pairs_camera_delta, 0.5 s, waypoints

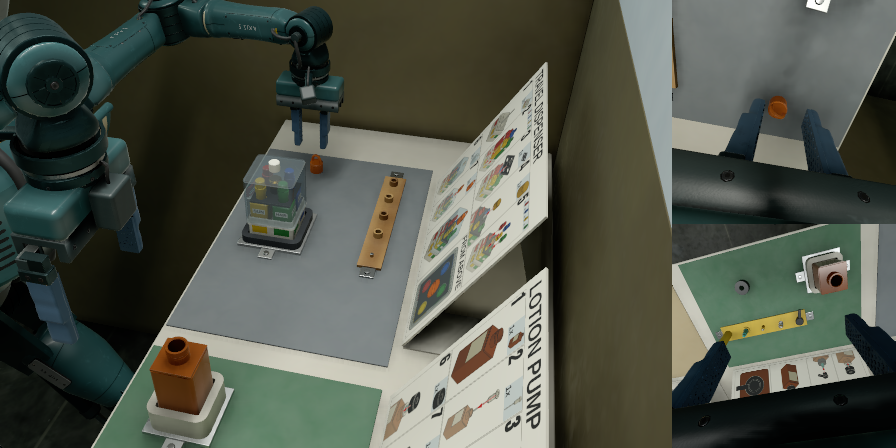R -213 51 619, -1 78 62, 23 -60 76, 110. L -45 -155 1257, -1 79 62, -97 -15 18, 37. Base. Camera 743, 1 -79 -62

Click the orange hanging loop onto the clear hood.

R: position x=+0 y=+0 z=+0 | L: position x=+9 y=-3 z=+30 rotation rx=+0.4 ry=-0.2 rz=-0.5 | base forward=+0 left=+0 turn_left=+0.0
